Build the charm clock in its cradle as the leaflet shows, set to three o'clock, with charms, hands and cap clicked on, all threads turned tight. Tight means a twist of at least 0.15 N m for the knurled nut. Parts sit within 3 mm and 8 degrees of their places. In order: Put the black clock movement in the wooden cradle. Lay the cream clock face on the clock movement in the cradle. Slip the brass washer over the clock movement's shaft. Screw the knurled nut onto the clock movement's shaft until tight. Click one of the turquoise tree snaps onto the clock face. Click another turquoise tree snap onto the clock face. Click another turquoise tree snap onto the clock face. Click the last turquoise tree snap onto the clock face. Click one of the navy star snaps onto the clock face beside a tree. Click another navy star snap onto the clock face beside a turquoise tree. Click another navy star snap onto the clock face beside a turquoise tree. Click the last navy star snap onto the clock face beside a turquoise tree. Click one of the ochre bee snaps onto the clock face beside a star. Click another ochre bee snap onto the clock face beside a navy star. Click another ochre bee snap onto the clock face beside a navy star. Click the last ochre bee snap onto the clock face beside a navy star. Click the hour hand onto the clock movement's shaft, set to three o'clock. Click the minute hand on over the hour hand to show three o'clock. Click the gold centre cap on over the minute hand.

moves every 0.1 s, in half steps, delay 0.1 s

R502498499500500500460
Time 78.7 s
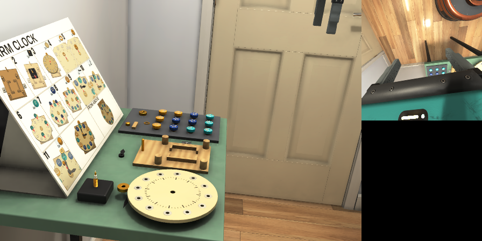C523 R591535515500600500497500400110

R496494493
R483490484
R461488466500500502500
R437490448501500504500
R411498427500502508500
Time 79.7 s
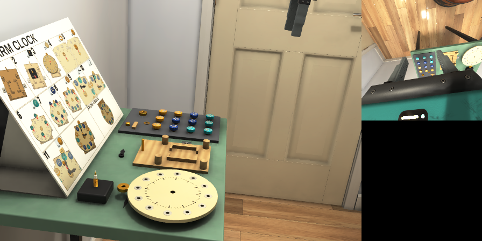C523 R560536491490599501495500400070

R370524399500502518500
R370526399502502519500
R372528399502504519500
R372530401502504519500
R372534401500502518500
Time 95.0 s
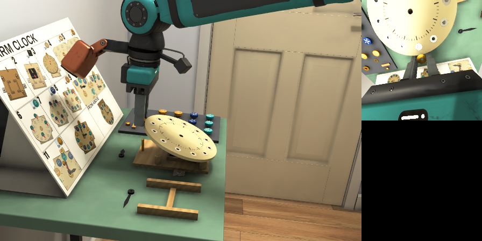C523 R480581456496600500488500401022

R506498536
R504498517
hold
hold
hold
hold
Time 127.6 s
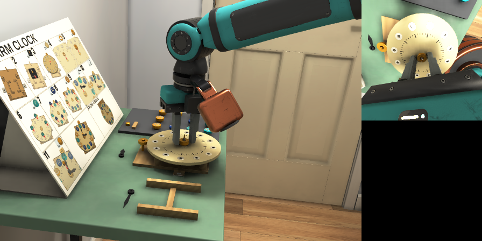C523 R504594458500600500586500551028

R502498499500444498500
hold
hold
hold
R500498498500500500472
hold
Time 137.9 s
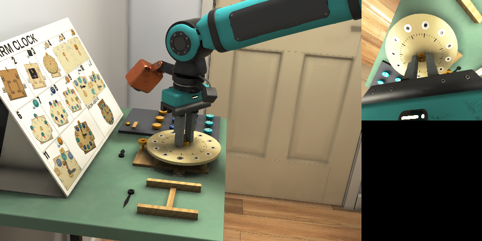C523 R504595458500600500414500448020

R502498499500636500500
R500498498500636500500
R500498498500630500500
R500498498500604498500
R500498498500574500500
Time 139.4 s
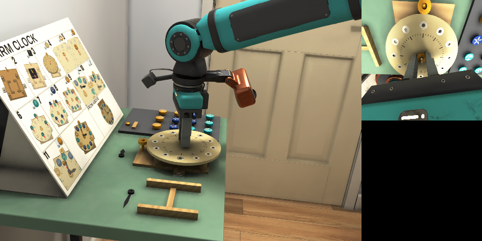C523 R504595458500600501505499600020

R500496498500544500500
hold
hold
hold
R502498499500500502510
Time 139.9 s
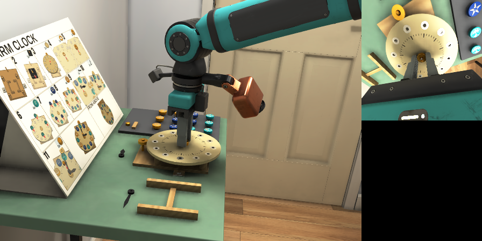C523 R504595458501600500533499594020

R502498499500500502508
hold
hold
R500496498502490500500
R500496498500452500500
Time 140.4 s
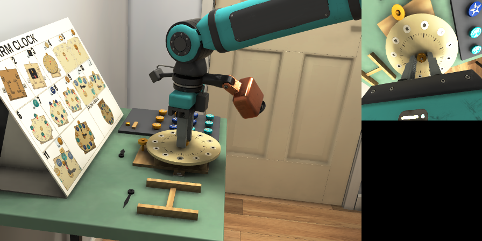C523 R504595458500600500532500595028

R500496498500410500500
R502498499500380498500
R502498499502370500500
R502498499502368500500
R502496499500368500500
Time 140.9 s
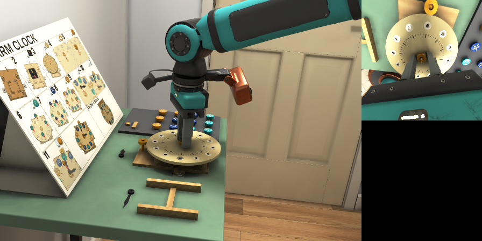C523 R504595458500600500455500589028

R502496499500368498500
R500496498500370500500
R500498498502370500500
R500498498501370502500
R502498499502368500500
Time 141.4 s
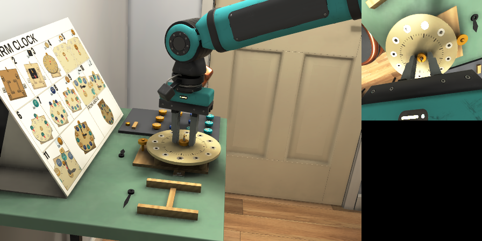C523 R504595458501600500401500512028

R502496499500368500500
R502496499500368500500
R502496499500380500500
R502498499500418500500
R502498499500458500500
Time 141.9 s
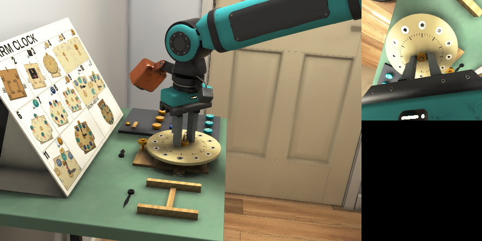C523 R504595458501600501429501429028

hold
hold
hold
R500496498500502502472
hold
hold
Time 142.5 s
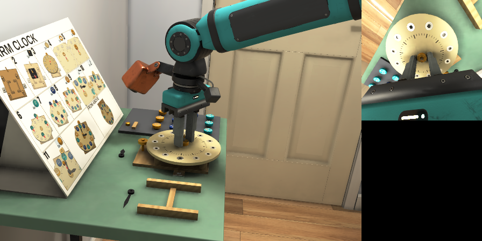C523 R504595458500600501433501426022

R502498499500500500500
R502498499500510500500
R502498499500548500500
R500498498500590500500
R500496498500620500500
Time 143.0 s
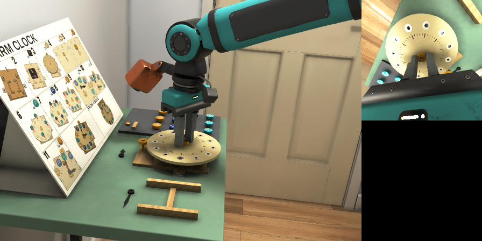C523 R504595459500600500418500443022

R500498498500630500500
R502498499502632500500
R502498499502632500500
R502498499501632502500
R500498498500632502500
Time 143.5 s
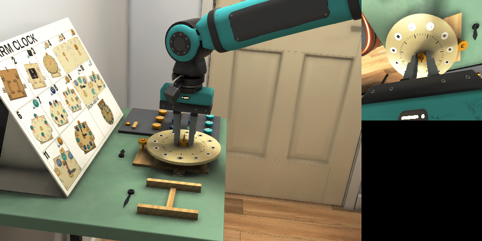C523 R504595459500600500407500536022

R500498498500632502500
R500498498500626500500
R502498499500500500500
hold
hold
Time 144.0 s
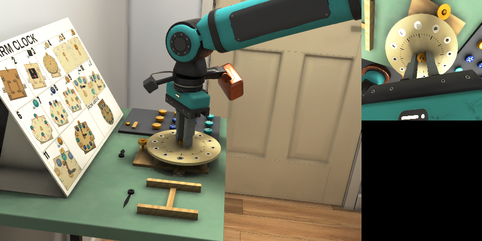C523 R504595459500600500436500577021

hold
hold
R500498498500500500500
R500498498500508500500
R500498498500518500500
hold
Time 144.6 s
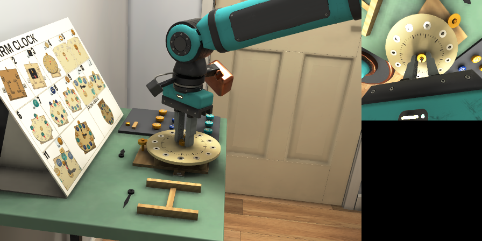C523 R504595459500600500429500570021

hold
hold
R502496499500502500500
hold
hold
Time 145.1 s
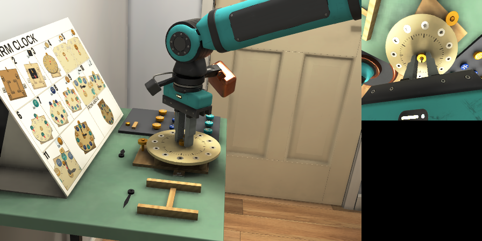C523 R504595458500600500434500575021

R502496499500514500500
R502496499500526500500
R502496499500536500500
R500498498500538500500
R500498498500538500500
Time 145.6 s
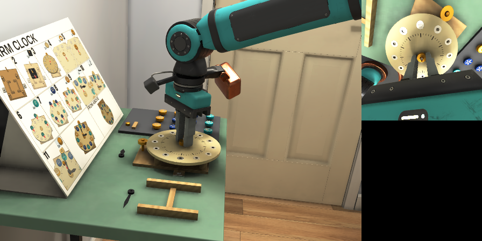C523 R504595459500600500448500585020

R500498498500536500500
R500498498500526500500
hold
hold
hold
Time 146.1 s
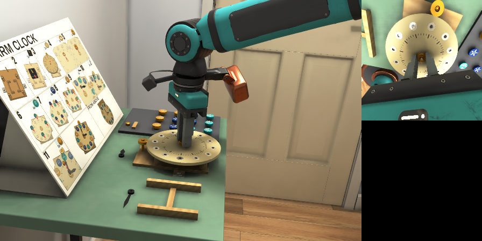C523 R504595458500600500462500593020

R500498498501512502500
R500498498501524502500
R500498498500532502500
R502498499500532500500
R502498499500522500500
hold
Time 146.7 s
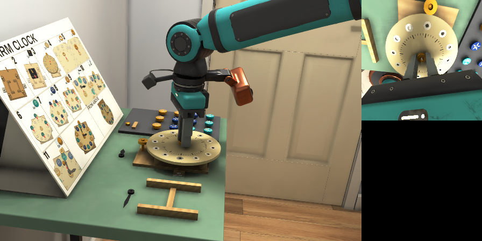C523 R504595458500600500478500598020

hold
hold
R500498498500502500510
R500498498500502500509
hold
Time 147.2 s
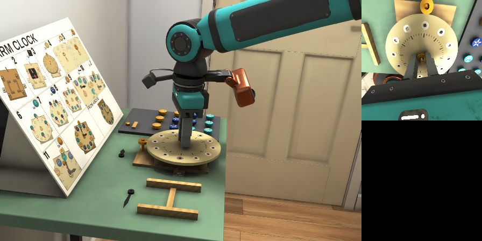C523 R504595458500600500481500598029

R502496499
R502492499
R502478499
R502460500
R507444512500492500500
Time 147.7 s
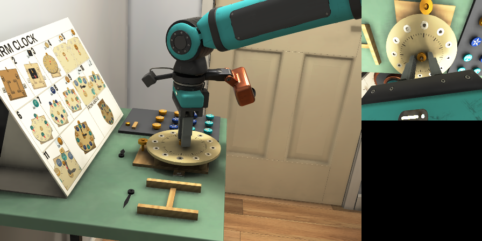C523 R504592458500600500482500598029

R516440527500478500500
R527460548500452500500
R536490562500428500500
R540514572500412500500
R542526574502406500500
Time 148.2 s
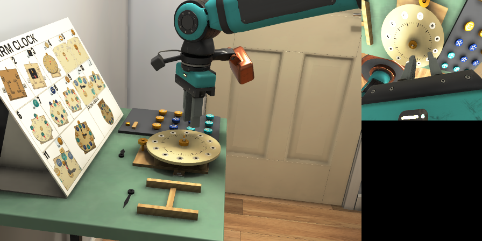C523 R510587468500600499447500585029

R540530572502406500500
R541532570502406500500
R539534569502408500500
R538534565502414500500
R532528553502434500500
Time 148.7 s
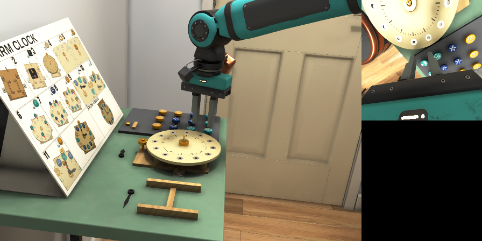C523 R518594484500600499405500532029

R525522541502456500500
R515512524502478500500
hold
hold
hold
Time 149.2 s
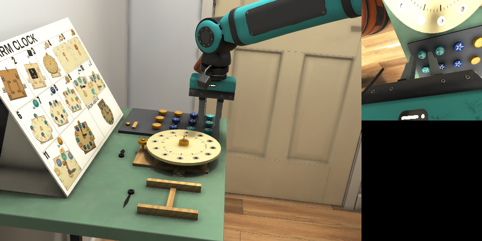C523 R521597489500600500401500512029

R501504496500500500500
R501510496
R501516496500498500500
R500516498
R500510498
hold
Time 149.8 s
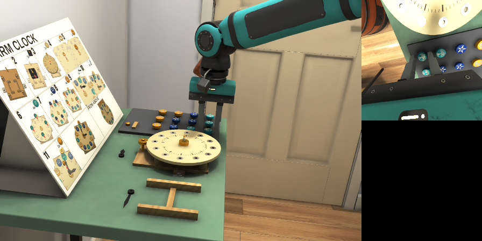C523 R521600489500600500401500511029

hold
R502498499
hold
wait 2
R500496498500500500471
hold
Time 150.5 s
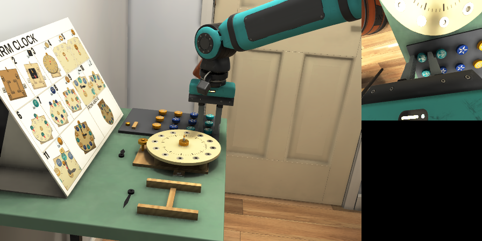C523 R521601489500600500401500511023

hold
hold
R502488499
R502470499
R487454487
R461448464
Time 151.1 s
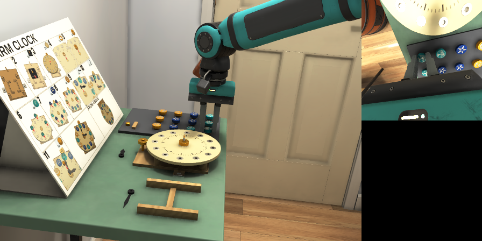C523 R521598489500600500401500511019

R431452436
R405460415
R396470405
R396482405500498500500
R406494413
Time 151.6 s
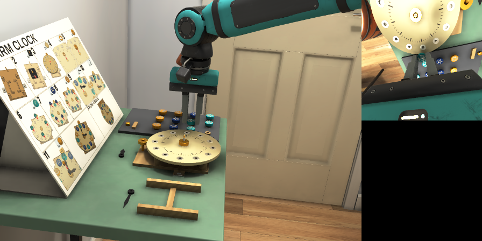C523 R504590475501600501401500511019

R419504425
R438512442
R457516459
R473512475
R487506487
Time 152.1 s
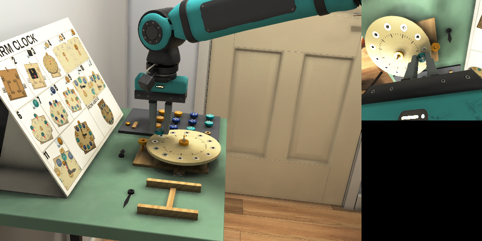C523 R489592461501600501401501511019

hold
hold
R502498499
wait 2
R502502499500502500500
R502506499500504500500
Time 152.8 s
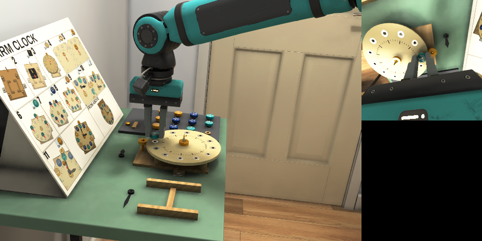C523 R488593460500600500401500511019

R502510499
R502510499
R502512499
R502514499
R500514498
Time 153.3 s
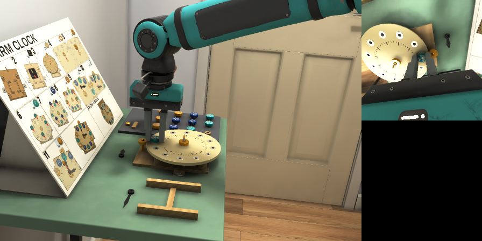C523 R488595460500600500401500512019

R502516499
hold
hold
R502506499
R502498499
hold
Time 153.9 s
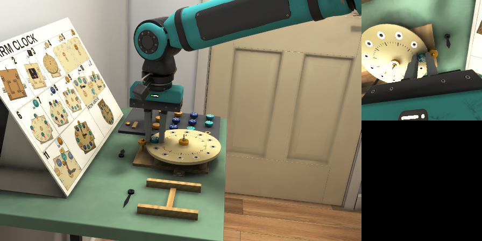C523 R488595460500600500401500512019

R502496499500500500500
hold
hold
R502496499500500500510
R502498499500500500509
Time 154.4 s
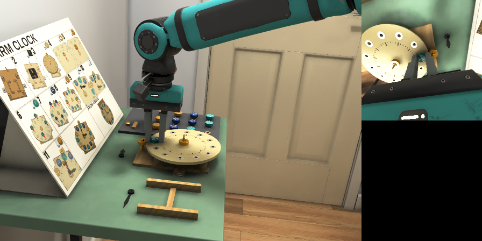C523 R488595460500600500401500512026

hold
hold
R500488498
R500472498
R514462512
R534466537
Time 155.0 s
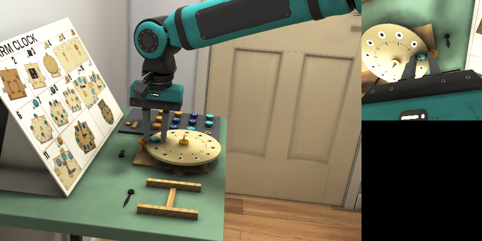C523 R488593460500600500401500512028

R560482568
R578496593
R591506607
R596512612
R593516609
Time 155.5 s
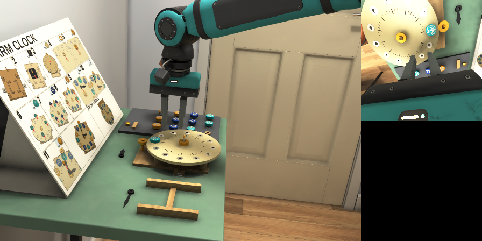C523 R501591477499600499401500512028

R587518601
R575518588502498499500
R565516573
R552514558
R539512542
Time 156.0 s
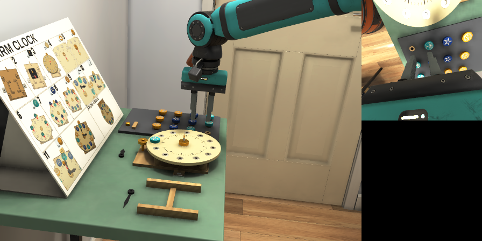C523 R518595497500600500401500511028

R526508527
hold
hold
hold
hold
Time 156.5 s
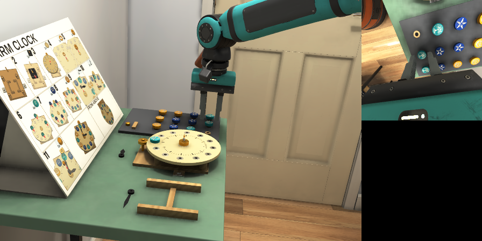C523 R522597502500600500401500511028

R500504498
R500510498
R500516498
R502516499
R502512499
hold
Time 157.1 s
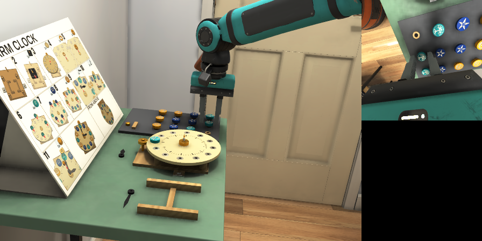C523 R522600502500600500401500511028

hold
hold
R500496498500500500471
hold
hold
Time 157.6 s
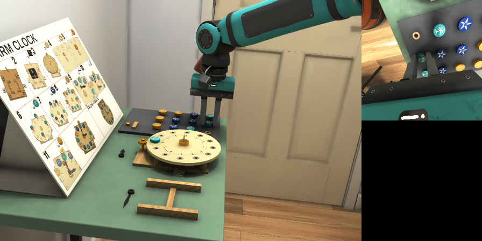C523 R522601502500600500401500511020

hold
R502494499
R502480499
R499464494
R483454467
R464456436
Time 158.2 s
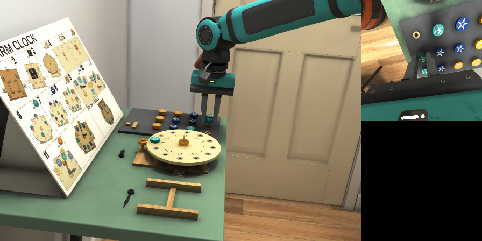C523 R521596500500600500401500512020

R448464407
R443474396500502500500
R446484400
R453492414
R464498436
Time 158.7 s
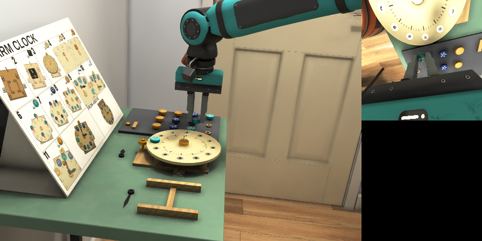C523 R510592481501600501401501512020

R476502455
R488504472
R495502486
hold
hold
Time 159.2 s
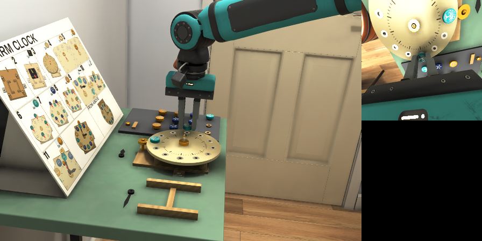C523 R506593475500600500401500513020

hold
R502500499
R502504499
R502508499
R500512498
R500514498
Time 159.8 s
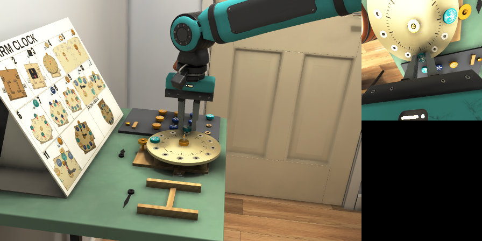C523 R506594475500600500401500512020

R500516498
R502514499
R502516499
R502516499
hold
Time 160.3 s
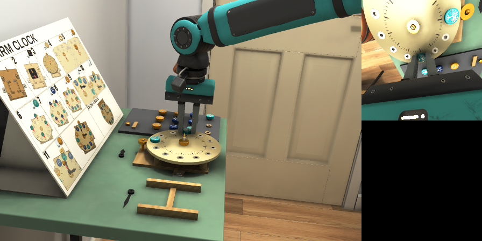C523 R506595475500600500401500512020

R500506498
R500500498
R500498498
hold
hold
R502496499
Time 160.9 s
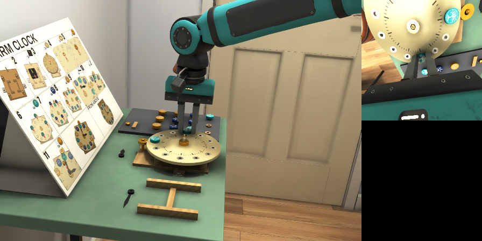C523 R506595475500600500401500512020

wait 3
R502496499500500500510
R500496498500500500508
hold
R500498498
R502496499
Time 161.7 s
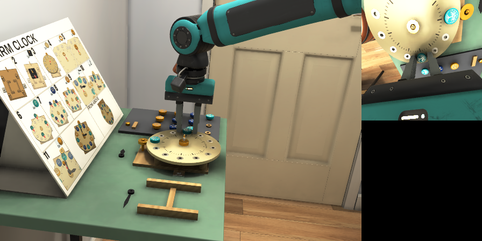C523 R506595475500600500401500513028

R502484499
R502468500
R512464526
R527472558
R544492597
R555506622500498500500
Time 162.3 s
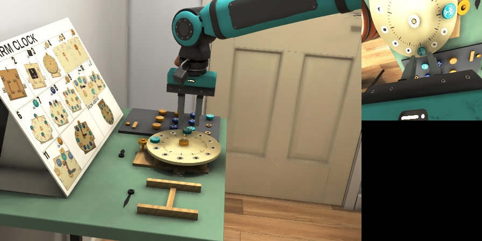C523 R509590481500600500401500512028

R558516627
R555520620
R547520602
R541522586
R531518565
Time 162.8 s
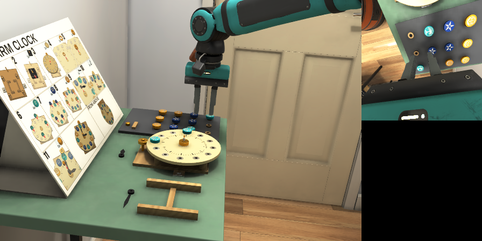C523 R520594506500600499401500512028

R523514549
R514508526
R507502512
hold
hold
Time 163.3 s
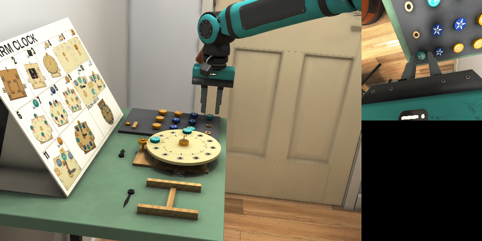C523 R523597514500600500401500512028

hold
R502504499
R503510497
R503516497
R502516499
R500512498500500502500
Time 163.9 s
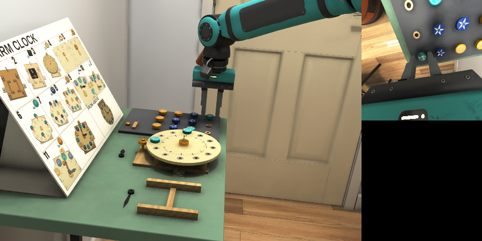C523 R524600514500600500401500512028

hold
hold
R502496499
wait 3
R500498498500500500472
hold
